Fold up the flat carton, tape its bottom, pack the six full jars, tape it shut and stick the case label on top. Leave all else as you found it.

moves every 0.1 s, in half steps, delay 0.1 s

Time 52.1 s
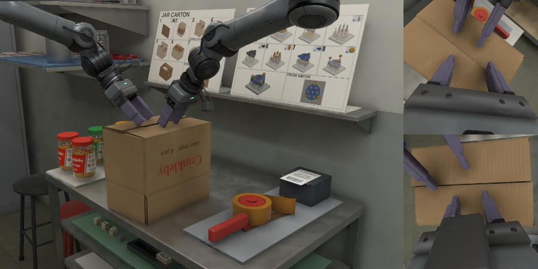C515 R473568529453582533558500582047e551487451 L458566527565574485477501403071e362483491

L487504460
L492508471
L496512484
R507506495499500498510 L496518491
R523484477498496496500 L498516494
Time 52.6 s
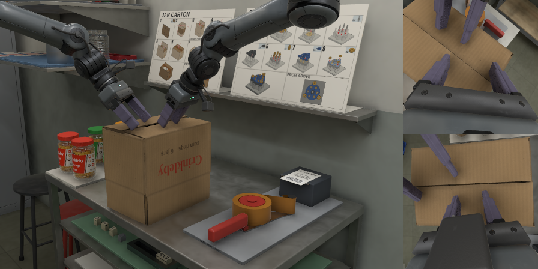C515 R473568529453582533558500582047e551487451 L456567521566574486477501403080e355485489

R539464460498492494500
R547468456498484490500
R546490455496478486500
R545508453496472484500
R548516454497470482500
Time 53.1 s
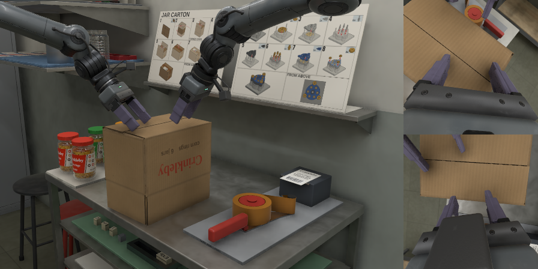C515 R485563517457587523543497590057e560480446 L456567521566574485477501403080e355485489

R548518454496470480500
R550518455494468481500e509478501
R549516456494468481500e509476501
R549516456496470480500e508480499
R549518456494470481500
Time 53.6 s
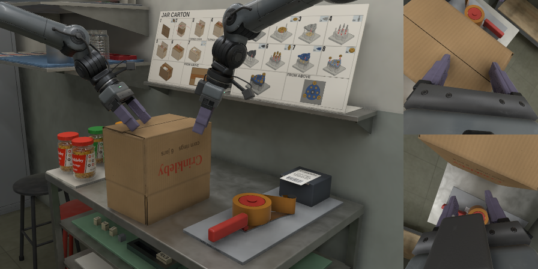C515 R499567504470595509513495599057e563474445 L456567521566574485477501403080e355485489

R549518456494470481500
R546522459497470482500
R542528461499468481500
R537534465500468480500
R535542470501470482500
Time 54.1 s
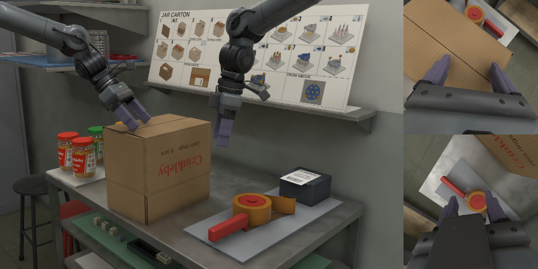C515 R511574493486599500482498598057e564473444 L456567521566574485477501403080e355485489

R529550475504470483500
R524556479506468484500
R520562481506468484500
R520564481508468484500
R519564483508468484500e487522505
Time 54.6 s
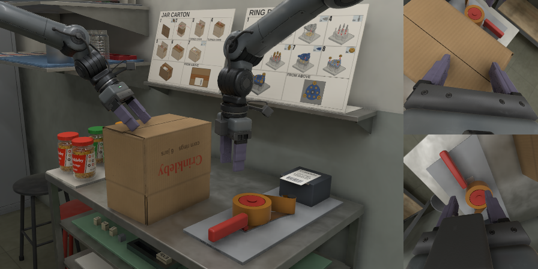C515 R518590488502600503453498588057e562478444 L456567521566574485477501403080e355485489

R519562483508468484500e486520508
R517562484509468485500e486522504
R517558484507472486500
R511534491505484491500
R503512497
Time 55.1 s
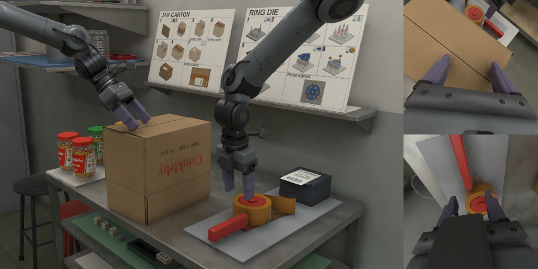C515 R523605484513599512431500573057e559484445 L456567520566574485477501403080e355485489

hold
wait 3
R498500496
hold
hold
hold
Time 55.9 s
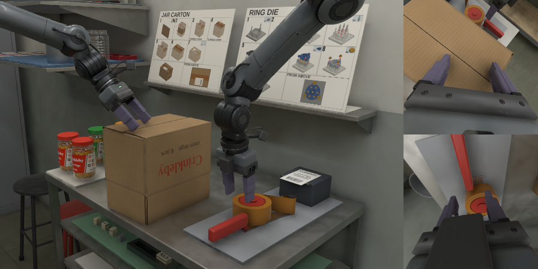C515 R523605484513598512431500573057e559484445 L456567520566574485477501403080e355485489

R504540498490498508490
R506578500483498516500
R506582498485498517500
R504570498490498513500
R502560499494500507500
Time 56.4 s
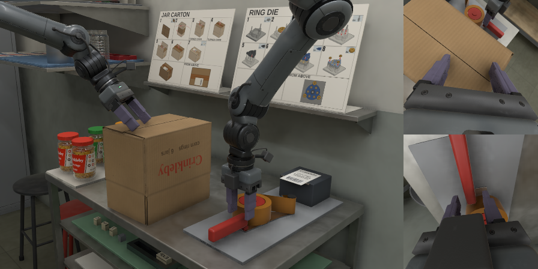C515 R524620484502600502430500572047e553491446 L456567520566574485477501403080e355485489

R500548500497500503500
R499526498
hold
R500500500
R502500499500500500460
R499500498500500500460
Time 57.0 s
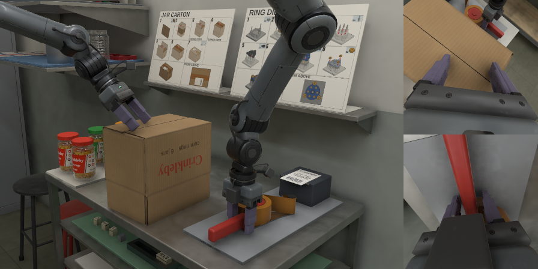C515 R524629484500600500430500572047e547498447 L456567520566574485477501403080e355485489

R499500498500500500460
hold
R500500500500500500460
R499500498500500500470
R499500498
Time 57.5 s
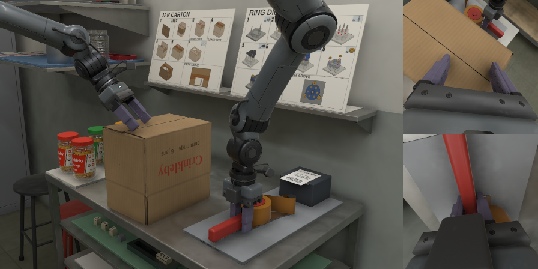C515 R524629484500600500430500572027e547498447 L456567520566574485477501403080e355485489

hold
R499494498
R498458501501500502500
R498418505502502504500e552442495
R498404512504506509500e558436489
R488412514507508517500
R484422518508512525500
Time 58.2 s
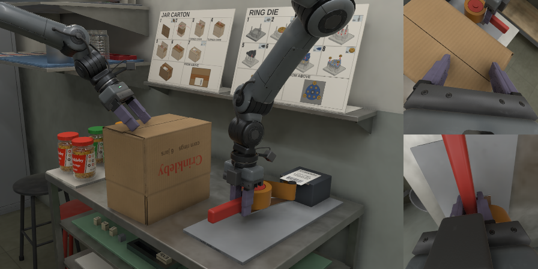C515 R523612485494600501433495574027e559486444 L456567520566574485477501403080e355485489

R481430523510514528500
R481434527511514530500
R479434528511514530500
R479432526511514530500
R480432526511514532500
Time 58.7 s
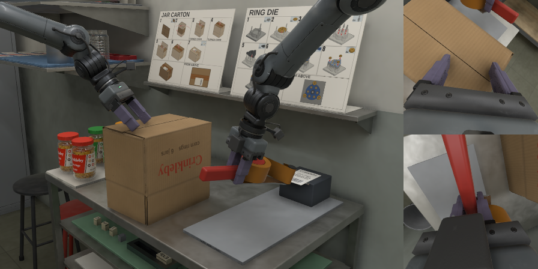C515 R517593492467594512447471580026e570478433 L456567520566574485477501403080e355485489

R483432527511516532500
R481432527511516530500
R481432527511514530500e519484468
R483432527511514530500e517486469
R483428527511514530500e515488470
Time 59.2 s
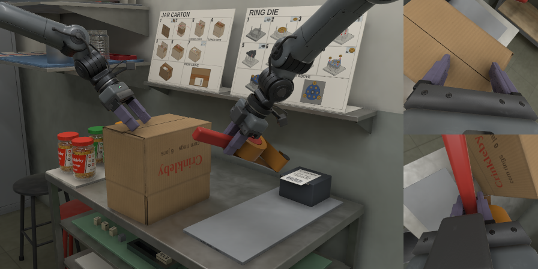C515 R513576499445580525469453582026e574475425 L456567520566574485477501403080e355485489

R482430525511514530500
R483430527511516532500
R483430527511516532500
R483428527512514529500
R486430528512514529500
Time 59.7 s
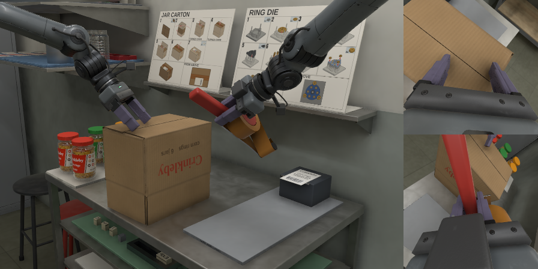C515 R508556507429557541498440580026e578474417 L456567520566574485477501403080e355485489

R485430526511514530500
R487428525511516530500
R487428527511516530500
R487430525511514530500
R487428525511514532500
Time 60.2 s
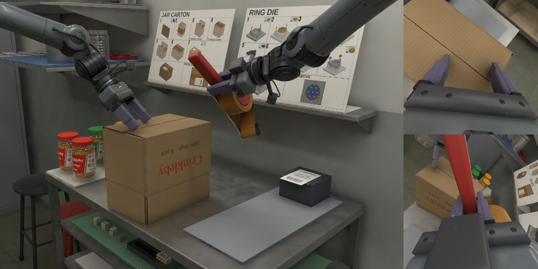C515 R504537514423530556527436572026e579475412 L456567520566574485477501403080e355485489

R487430527511514532500e496510502
R489440535506514530500
R490452548501512528500
R493472566494508526500
R495492582487504525500
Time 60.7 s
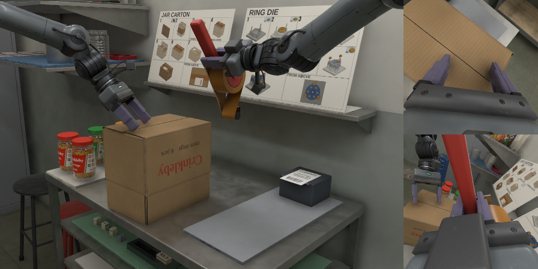C515 R500519526426502567556447564026e575481416 L456567520566574485477501403080e355485489

R498506592480502524500
R496514599476502521500
R498518603474502522500
R497520601476502521500
R495532591478500520500
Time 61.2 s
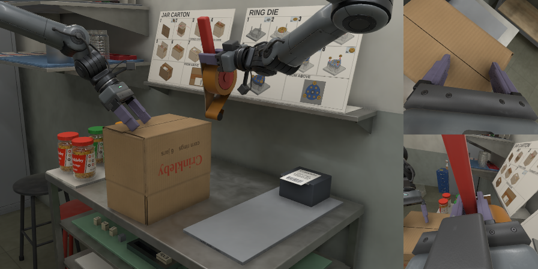C515 R499522553427500568566477571026e561491436 L456567520566574485477501403080e355485489

R490546580479500517500
R487562568482502514500
R483572553486502513500
R477554518490502508500
R475526487
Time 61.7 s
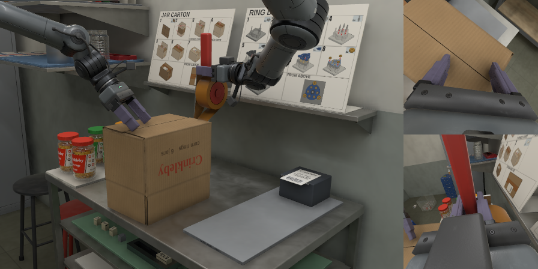C515 R496535571427499568568498573026e542498451 L456567520566574485477500403080e355485489

R480510474499500498500
R479502476
R484500483
R489502489
hold
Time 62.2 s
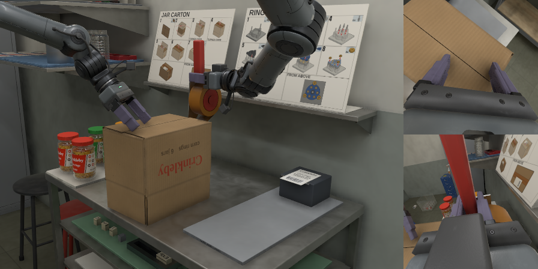C515 R491538567427500569569497573027e543500448 L456567520566574484477500403080e355485489

hold
R493498494
R492494492
R493486494e513490499
R494478496
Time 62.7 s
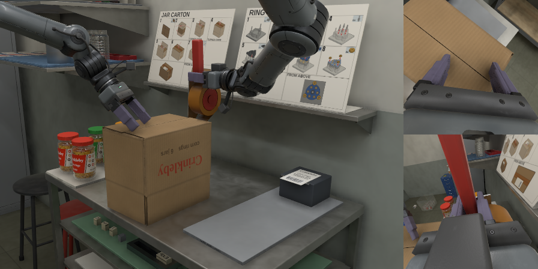C515 R491537567427500569569497573027e544500447 L456567520566574484476500403080e355485489

R494470496
R496470495
R495468498
R494466496
R494466496497498503500
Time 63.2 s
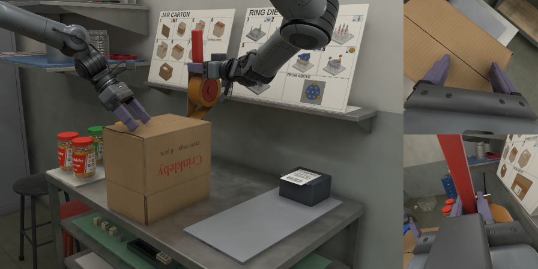C515 R491528566427500569569497573027e550496446 L456567520566574484476500403080e355485489

R493466494498498501500
R492468492500500500500
R492474490500500500500
R488490488502500499500
R485500485502500499500
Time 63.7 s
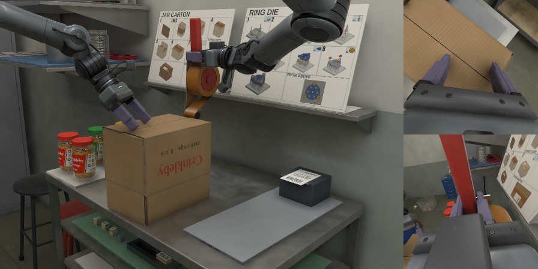C515 R489521565427500568568495573027e554493444 L456567520566574484476500403080e355485489

R484508483502500499500
R485514480501500497500 L497510497
R478514473506500493500
R468514461508498492500
R462514455507498491500e513502484
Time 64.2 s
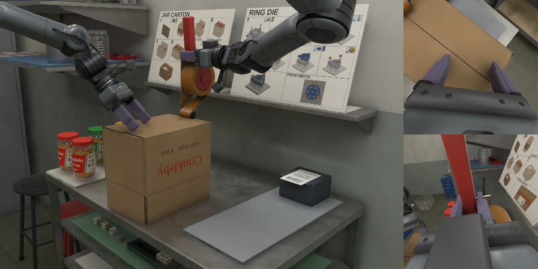C515 R484521560427499568568489572026e555494442 L456567520566574484477500403080e355485489

R461514454509500490500e513500486 L495508498499500503460
R464514455509500490500 L487500505499500503460
R462516455508500492500 L481492517501500502460
R465516458506500493500 L478488546
R468516461504498494500 L481490569500500500460
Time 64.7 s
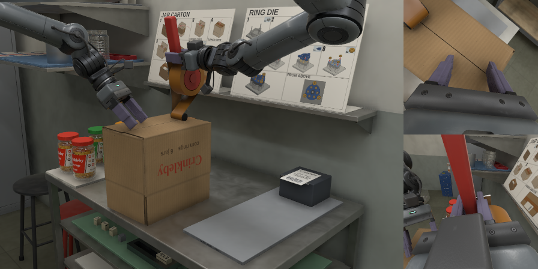C515 R473521549427499569567476571026e559494438 L453566523565574484476500403060e355484489

R473516466504498494500 L493502570500500500460
R470516465504500494500 L502512558500500500461
R464518456504500494500 L504518531
R458522451506500493500 L501518508
R454524448507500491500 L497516499
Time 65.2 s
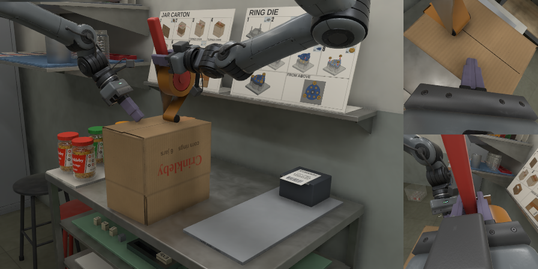C515 R463521538427499568564465568026e559496435 L452567538566574484476500403000e367482493

R455526445505500491500e497512493
R455526445504500494500
R455526445504500494500
R454524443504500494500
R455522445506498493500
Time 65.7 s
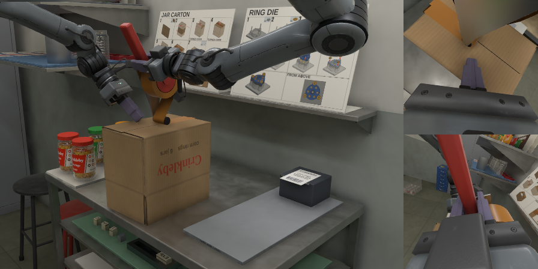C515 R451524525427499569561452563028e558499433 L452567538566574484476500403000e367482493

R453522446505498491500
R453520446504500494500
R456518447504500494500e483520496
R456518447504500494500e482518499
R454516448504500494500
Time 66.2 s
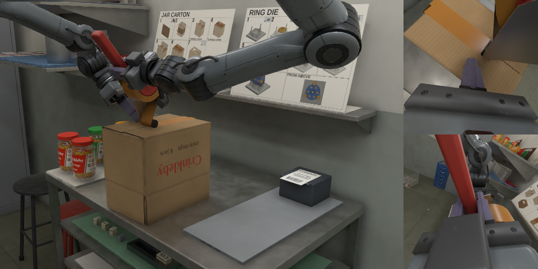C515 R440527512427499569556441559028e555504432 L452567538566574484476500403000e367482493

R454516448506498493500
R454514448506498493500
R454514448507500491500
R451518445511500489500
R451520445512500488500
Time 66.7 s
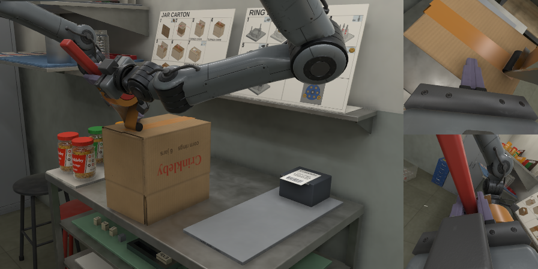C515 R427530498427500568550431553027e549511430 L452567538566574484476500403000e367482493

R455520450511500489500
R460520456509498490500e469524498
R469526467509498490500e474518500
R483532479509500490500e480514498
R495526493511500491500
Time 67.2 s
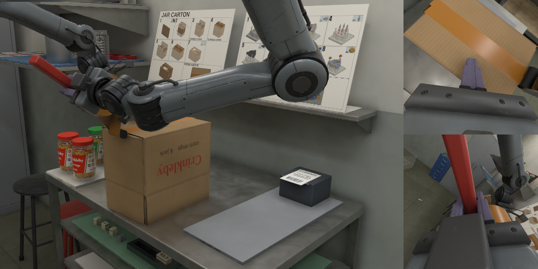C515 R416537487427500568540419543027e539519428 L452567538566574484476500403000e367482493

R503522503510500492500
R508522508
R508522508
R505528507
R505536507
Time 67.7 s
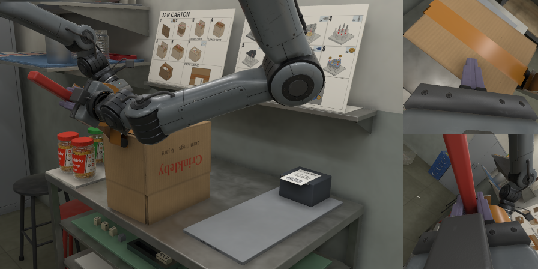C515 R416544487426500568538418542027e537521427 L453567538566573484476501403000e367482493

R504540505
R507534506
R508518510500502500500
R512502512497502503500
R511494511
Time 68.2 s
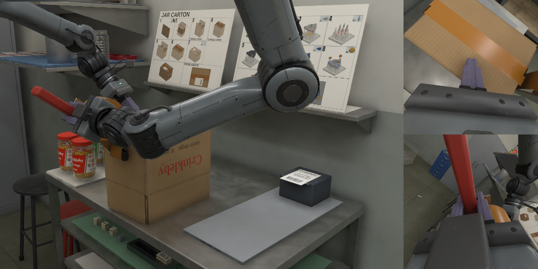C515 R417552487427501568540419544027e535522425 L453567538566573484476501403000e367482493

hold
hold
hold
R502478499494500507500
R501460491483500516500
R511458476482500519500e525490492
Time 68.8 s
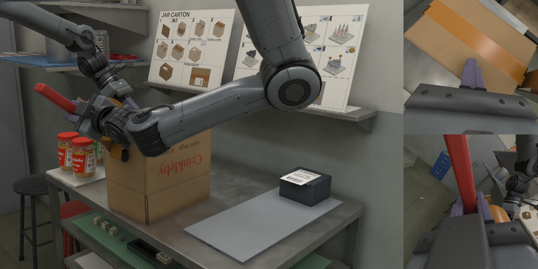C515 R417548488427500568544424548027e538522425 L453567538566573484476501403000e367482493

R528462462487500514500 L495510493
R546466448491498510500 L483484496499498503500
R558470437494498507500 L465456495498498501500
R565472433497500503500 L450448490499496498500
R569478438498500501500 L441466477500494494500
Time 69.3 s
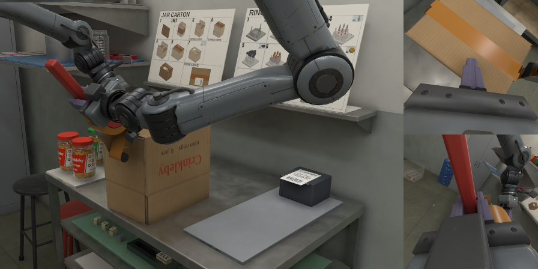C515 R427540476426501567551436557027e549517418 L449563538566574485477500403000e361479493

R568496450498496494500 L432486461499492492500
R567514468496494486500e561440479 L423498452499490492500
R566534487497490477500 L419500452498490490500
R565550501498488470500 L419502452498490490500
R566558507499488466500 L421502451498490490500
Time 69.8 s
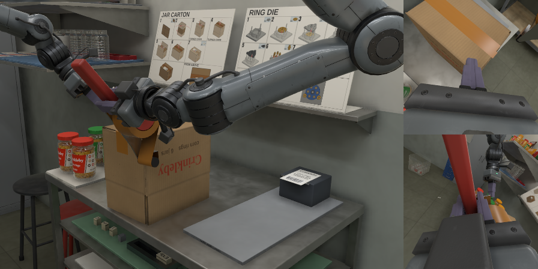C515 R446541464424511564543434562027e566502409 L429558527572569490485501401000e334479481

R566560507498488464500 L420502449498490490500
R566558507499488466500 L419502452498490490500
R568558506499488466500 L425502456499490492500
R568558508498490464500 L455502471
R568558508498490464500
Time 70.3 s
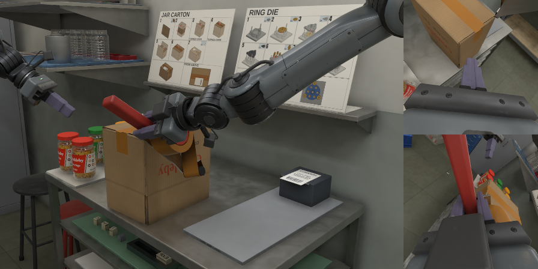C515 R466559466425540553509427568027e576486406 L405559513578562497496500400000e311476461

R571556509499488466500 L503500501499500498500
R570556507497488467500
R570558505496488465500e506478510
R570556507498488464500e503484516
R570556507498488464500
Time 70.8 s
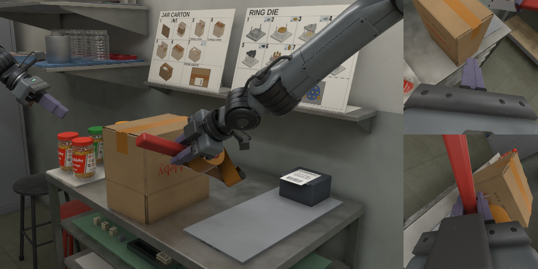C515 R485576467437564543478432570027e578480408 L405559513579562497497500400000e311477461

R571556505499488466500
R570554507499488466500
R570554507496488465500
R571554509496490465500
R567552511497490467500
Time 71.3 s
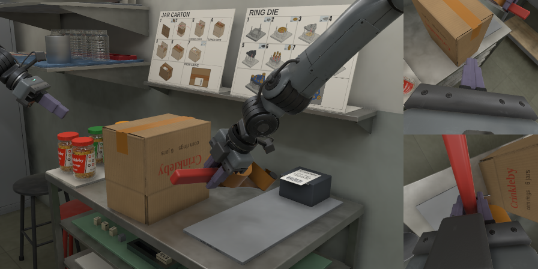C515 R505592469456583534450446568027e577480412 L405559513579562497496500400000e311477461

R559550516493492468500 L500500500
R549550525487494469500
R539548531483494470500e466522569
R530546535480496474500e457522579
R524546537478500473500
